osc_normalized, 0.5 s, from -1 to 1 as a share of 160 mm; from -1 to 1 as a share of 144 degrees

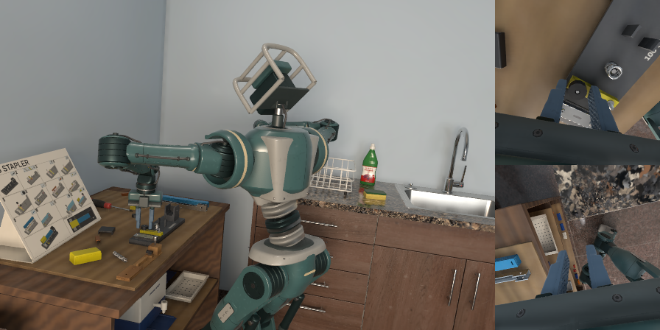R 356 -299 182, 0 0 -100, -86 -50 0, 25. L 353 283 53, 0 0 -100, -68 -73 0, 31. Base. Camera -863 1128 577, 65 -73 -19, -73 -68 9

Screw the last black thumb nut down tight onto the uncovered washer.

[0.000, 0.000, 0.000, 0.000, 0.000, 0.000, 0.55, 0.081, -0.035, 0.116, 0.000, 0.000, 0.044, 0.43, 0.000, 0.000, 0.000]
